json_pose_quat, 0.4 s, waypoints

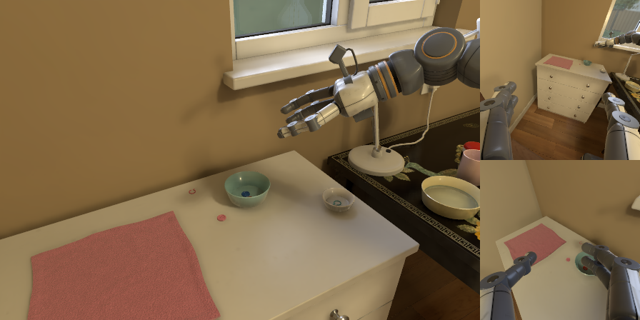R 417 -790 261, 71 -53 -46, -63 -77 -7, 69, tips 0 -45 146, 12 41 147, -12 41 147. L 592 27 282, 20 -94 -27, -97 -23 9, 126, tips 0 75 145, 12 -74 147, -12 -74 147. Camera 727 -340 515, -36 -77 -52, -89 44 -4
{"right": {"position": [0.417, -0.790, 0.261], "rotation": [0.144, 0.799, -0.304, 0.498], "gripper": 0.069, "thumb": [0.000, -0.045, 0.146], "index": [0.012, 0.041, 0.147], "middle": [-0.012, 0.041, 0.147]}, "left": {"position": [0.592, 0.027, 0.282], "rotation": [0.400, 0.643, -0.472, 0.451], "gripper": 0.126, "thumb": [0.000, 0.075, 0.145], "index": [0.012, -0.074, 0.147], "middle": [-0.012, -0.074, 0.147]}}

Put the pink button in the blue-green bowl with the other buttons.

{"right": {"position": [0.533, -0.842, 0.264], "rotation": [0.221, 0.776, -0.419, 0.416], "gripper": 0.072, "thumb": [0.000, -0.045, 0.145], "index": [0.012, 0.044, 0.147], "middle": [-0.012, 0.044, 0.147]}, "left": {"position": [0.592, 0.027, 0.281]}}
